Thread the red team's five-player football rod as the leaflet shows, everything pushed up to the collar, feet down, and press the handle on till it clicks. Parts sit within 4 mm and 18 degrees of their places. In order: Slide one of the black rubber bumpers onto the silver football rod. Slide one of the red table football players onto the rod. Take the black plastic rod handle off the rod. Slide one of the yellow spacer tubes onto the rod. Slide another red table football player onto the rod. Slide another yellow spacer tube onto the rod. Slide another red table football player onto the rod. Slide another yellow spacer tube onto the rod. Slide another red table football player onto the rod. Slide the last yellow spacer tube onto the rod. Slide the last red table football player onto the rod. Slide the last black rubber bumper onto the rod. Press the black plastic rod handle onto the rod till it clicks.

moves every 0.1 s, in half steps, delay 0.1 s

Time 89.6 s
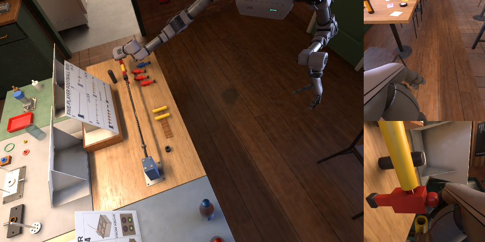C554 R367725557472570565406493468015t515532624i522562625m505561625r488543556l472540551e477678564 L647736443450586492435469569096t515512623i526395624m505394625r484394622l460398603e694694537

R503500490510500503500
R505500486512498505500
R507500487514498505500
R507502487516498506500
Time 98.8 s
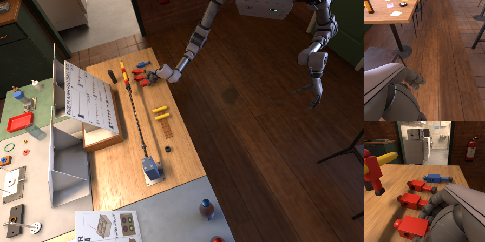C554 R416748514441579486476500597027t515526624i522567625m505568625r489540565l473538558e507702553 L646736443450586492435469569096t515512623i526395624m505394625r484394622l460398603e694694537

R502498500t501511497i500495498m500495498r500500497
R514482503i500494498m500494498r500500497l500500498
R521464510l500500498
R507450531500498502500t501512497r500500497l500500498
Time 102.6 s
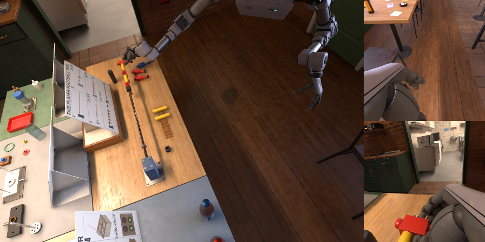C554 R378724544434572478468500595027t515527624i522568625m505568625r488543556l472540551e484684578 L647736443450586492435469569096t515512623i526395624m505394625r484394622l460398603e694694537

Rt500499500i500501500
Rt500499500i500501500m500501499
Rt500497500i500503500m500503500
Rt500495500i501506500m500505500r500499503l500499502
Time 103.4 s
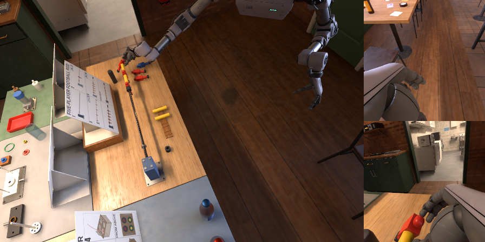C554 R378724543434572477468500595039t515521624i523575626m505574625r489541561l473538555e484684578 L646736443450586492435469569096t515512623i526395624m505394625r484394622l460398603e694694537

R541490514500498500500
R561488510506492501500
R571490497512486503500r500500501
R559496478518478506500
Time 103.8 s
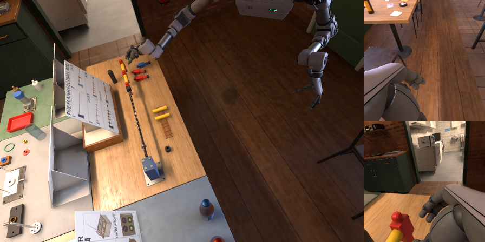C554 R386722545434572477465498594039t515520624i523574626m505574625r489540565l473538559e485681589 L646736443450586492435469569096t515512623i526395624m505394625r484394622l460398603e694694537

R540502462523472508500
R531506455523470508500
R530506457523472508500
R530506457523472508500
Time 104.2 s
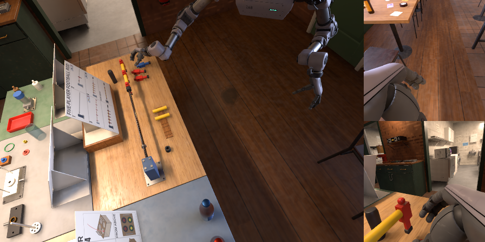C554 R397722537435572476447480583039t515520624i523574626m505574625r489540566l473538559e492687592 L647736443450586492435469569096t515512623i526395624m505394625r484394622l460398603e694694537

R531506455523472508500
R529506455523472508500
R528506457523470508500
R530504457523470508500
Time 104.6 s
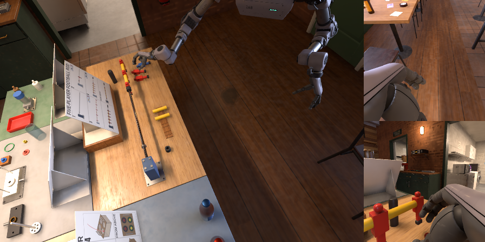C554 R403723529436573476435465567039t515520624i523574626m505574625r489540566l473538559e497691590 L646736443450586492435469569096t515512623i526395624m505394625r484394622l460398603e694694537

R530506457523470508500
R530506457523470510500
R528506457523472508500
R528506457523470508500
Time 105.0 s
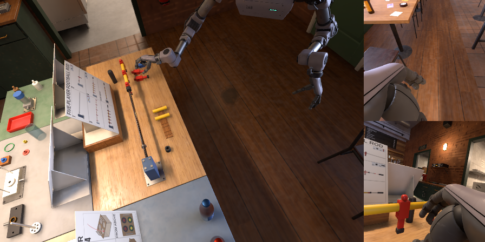C554 R409724519436573475425450544039t515520624i523574626m505574625r489540566l473538559e502695589 L647736443450586492435469569096t515512623i526395624m505394625r484394622l460398603e694694537

R528504457521470508500
R530506457523470508500
R530506457523472508500
R530506457523472508500
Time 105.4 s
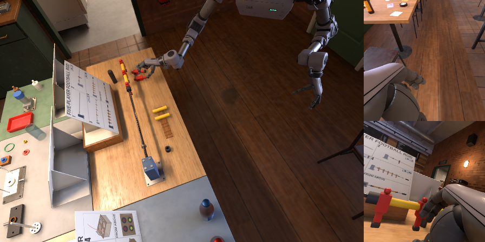C554 R417726508437574475422438513039t515520624i523574626m505574625r489540566l473538559e507699587 L646736443450586492435469569096t515512623i526395624m505394625r484394622l460398603e694694537

R528506457521472508500
R528504457523470508500
R528504457523470506500
R529504455523470506500
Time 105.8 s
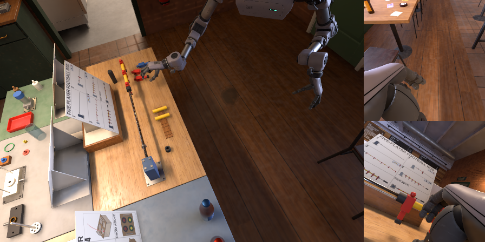C554 R422727500438574475426434489039t515520624i523574626m505574625r489540566l473538559e510700585 L646736443450586492435469569096t515512623i526395624m505394625r484394622l460398603e694694537

R528506457521472508500
R530506457523470508500
R530506457523470508500
R531504455523470508500
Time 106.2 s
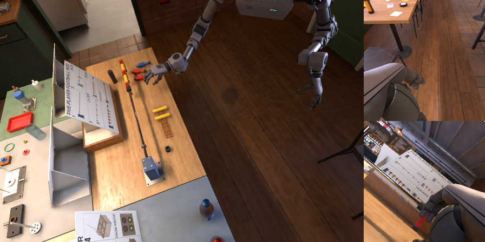C554 R429728489439575475436435458039t515520624i523574626m505574625r489540566l473538559e513703582 L647736443450586492435469569096t515512623i526395624m505394625r484394622l460398603e694694537

R531504455523472508500
R528504457521472506500
R530504457523470506500
R530504457523470508500
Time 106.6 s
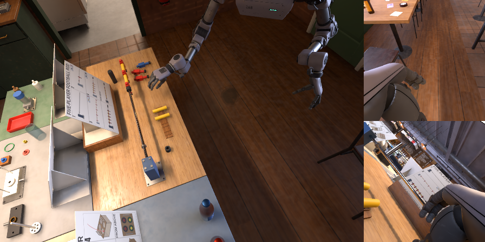C554 R435729480440576476449440438039t515520624i523574626m505574625r489540566l473538559e515705578 L647736443450586492435469569096t515512623i526395624m505394625r484394622l460398603e694694537

R531506455523470508500
R529506455525472509500
R528504457525472509500
R530504457525472509500
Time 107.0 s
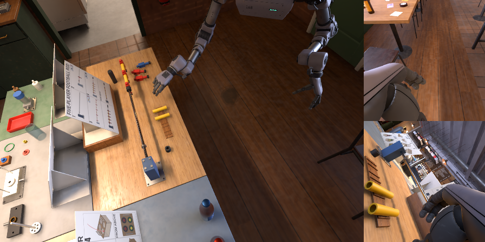C554 R441730471440577476468451419039t515520624i523574626m505574625r489540566l473538559e520707570 L647736443450586492435469569096t515512623i526395624m505394625r484394622l460398603e694694537

R530506457525470509500
R531506455525470509500
R528504457523472508500
R531504455523470508500
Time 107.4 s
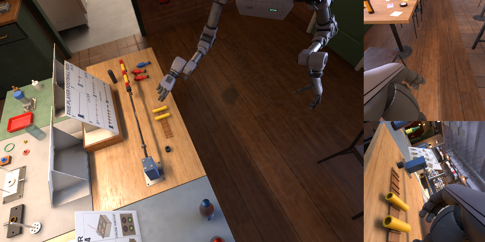C554 R449732460440577478493467406039t515520624i523574626m505574625r489540566l473538559e523709558 L646736443450586492435469569096t515512623i526395624m505394625r484394622l460398603e694694537

R531504455525470509500
R528504457525472509500
R528506457525472507500
R526510456523472506500
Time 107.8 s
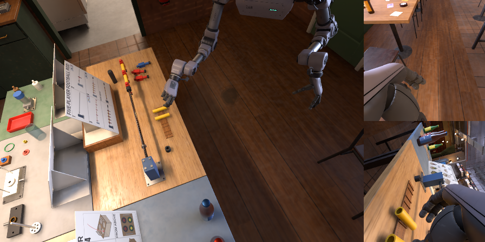C554 R455733450440577479515486402039t515520624i523574626m505574625r489540566l473538559e524708547 L646736443450586492435469569096t515512623i526395624m505394625r484394622l460398603e694694537

R520514458521474506500
R505526470514482505500
R494532481508490503500
R491524493
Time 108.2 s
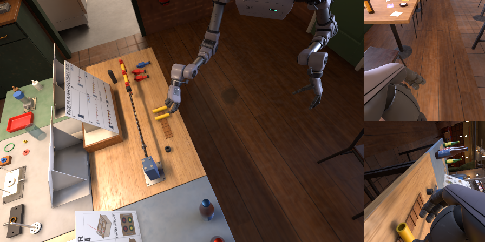C554 R458736443440577480530498405039t515520624i523574626m505574625r489540566l473538559e524706539 L647736443450586492435469569096t515512623i526395624m505394625r484394622l460398603e694694537

hold
hold
hold
hold
hold
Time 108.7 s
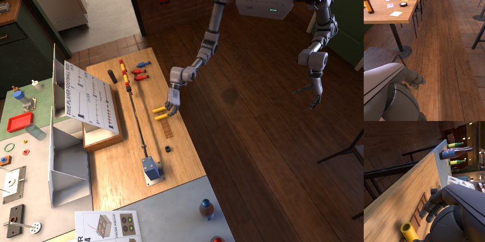C554 R457739442440578480532500405039t515520624i523574626m505574625r489540566l473538559e523705538 L646736443450586492435469569096t515512623i526395624m505394625r484394622l460398603e694694537

R494510499
R486520497
R482526494
R483528492
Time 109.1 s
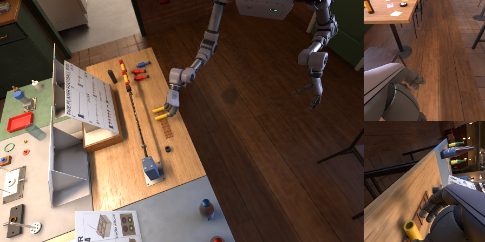C554 R455742441440578480532500405039t515520624i523574626m505574625r489540566l473538559e522705538 L647736443450586492435469569096t515512623i526395624m505394625r484394622l460398603e694694537

R486524495
R490522497
R494512499
R498504500
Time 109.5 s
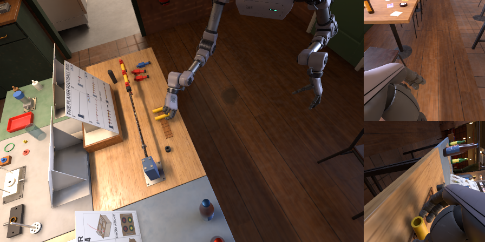C554 R452747440440578480532500405039t515520624i523574626m505574625r489540566l473538559e520704536 L646736443450586492435469569096t515512623i526395624m505394625r484394622l460398603e694694537

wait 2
R500500500t500503500i500496500m500497500
Rt500507500i499492500m500493500
Rt500510500i499490500m500490500
Rt500511500i499492500m500489500
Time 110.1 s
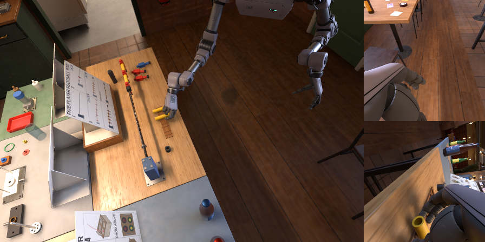C554 R452747440440578480532500405030t515525624i522568626m505569625r489540566l473538559e520704536 L646736443450586492435469569096t515512623i526395624m505394625r484394622l460398603e694694537

Rt500503500i499494500m500495500
Ri500495500m500495500
Rt501504499i500497499m500498499
Rt502511497i500496498m500497498r500500497l500500498
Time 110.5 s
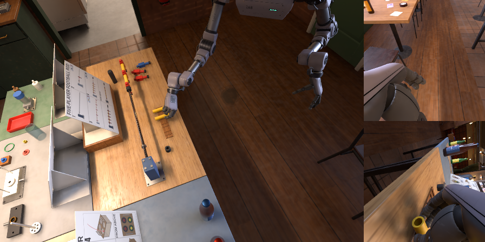C554 R452747440440578480532500405019t514528625i522562626m505563626r489540566l473538559e520704536 L646736443450586492435469569096t515512623i526395624m505394625r484394622l460398603e694694537

Rt502516495i500495497m500496497
Rt501514496r500500497l500500497
R500488500t501513496i499492498m500493498r500500497
R500468500l500500498
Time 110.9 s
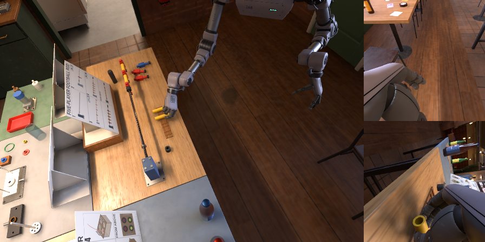C554 R452747440440578480532500405016t515532624i522562625m505563625r489540563l473538557e520704536 L646736443450586492435469569096t515512623i526395624m505394625r484394622l460398603e694694537

R496450516500504500500r500500497l500500498
R490440543500514500500m500493497r500501497l500500498
R481444568500524502500
R476454584500530502500r500501497l500501498
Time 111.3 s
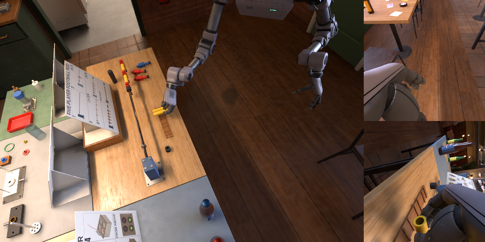C554 R451736447439577484526500403016t515531624i522562625m505562625r488541559l473538554e520705543 L646736443450586492435469569096t515512623i526395624m505394625r484394622l460398603e694694537

R467462591500532502500
R461468589500532504500
R457470588500532504500r500501499l500501498
R453474588500534504500
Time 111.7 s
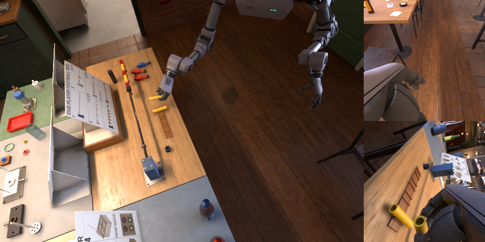C554 R445728464435576496505500400016t515531624i522562625m505562625r488541557l473539553e517707554 L646736443450586492435469569096t515512623i526395624m505394625r484394622l460398603e694694537

R449476585500534502500
R445478585500532502500
R442480583502532504500
R440482582502532504500
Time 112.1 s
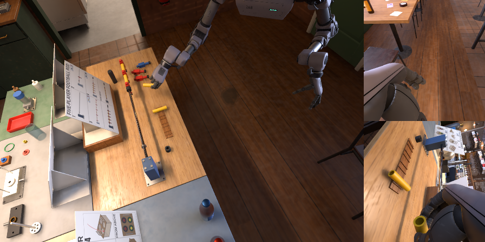C554 R432722486435575514478499403016t515531624i522562625m505562625r488542556l472540551e506701572 L646736443449586492435469569096t515512623i526395624m505394625r484394622l460398603e694694537

R440484582500532502500
R439482584500534504500
R439482584500534504500
R440482582500532502500
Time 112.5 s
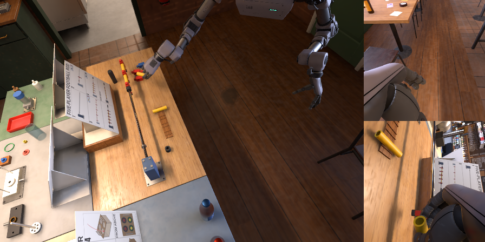C554 R421719503438574528457498410016t515531624i522562625m505562625r488542556l472540551e497694582 L646736443449586492435468569096t515512623i526395624m505394625r484394622l460398603e694694537

R438482582500532502500
R438482582502534504500
R438484580502532504500
R436486582500532502500
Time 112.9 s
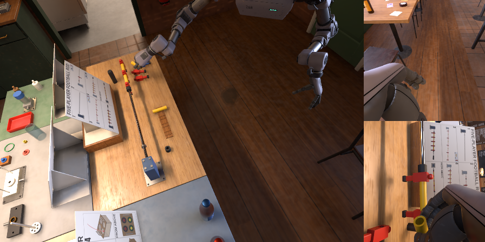C554 R406715524447572544434497425016t515531624i522562625m505562625r488542556l472540551e484677594 L646736443449586492435469569096t515512623i526395624m505394625r484394622l460398603e694694537

R434488580500532502500
R430488577500532502500
R428492573500530504500
R422496573500530504500
